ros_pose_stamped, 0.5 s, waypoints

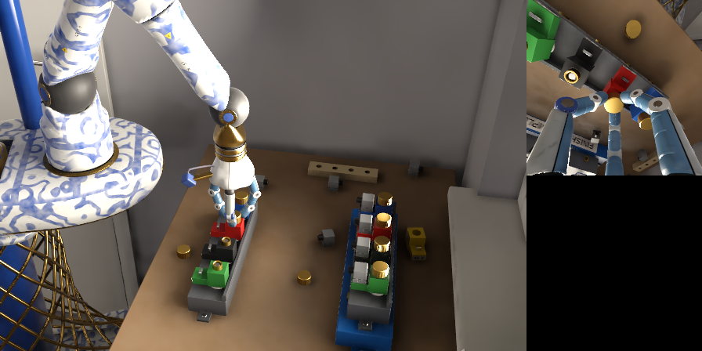R 373 -172 920, 1 1 -100, 22 98 1, 23, tips 0 -19 146, 17 9 146, -17 11 146. Base. Camera 301 -1218 1758, 10 81 -58, 99 -13 0
pose: {position: {x: 0.3730, y: -0.1724, z: 0.9196}, orientation: {x: 0.111, y: 0.994, z: 0.004, w: 0.003}}
gripper: {position: 0.0228}
thumb: {thumb_x: 0.0000, thumb_y: -0.0193, thumb_z: 0.1464}
index: {index_x: 0.0167, index_y: 0.0088, index_z: 0.1465}
middle: {middle_x: -0.0169, middle_y: 0.0107, middle_z: 0.1465}
base: {forward: 0.0000, left: 0.0000, turn_left: 0.000}

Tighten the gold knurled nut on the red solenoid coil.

pose: {position: {x: 0.3739, y: -0.1725, z: 0.9204}, orientation: {x: 0.607, y: 0.795, z: 0.007, w: -0.001}}
gripper: {position: 0.0078}
thumb: {thumb_x: 0.0000, thumb_y: -0.0092, thumb_z: 0.1417}
index: {index_x: 0.0030, index_y: 0.0021, index_z: 0.1399}
middle: {middle_x: -0.0049, middle_y: -0.0003, middle_z: 0.1395}
base: {forward: -0.0001, left: 0.0001, turn_left: 0.000}
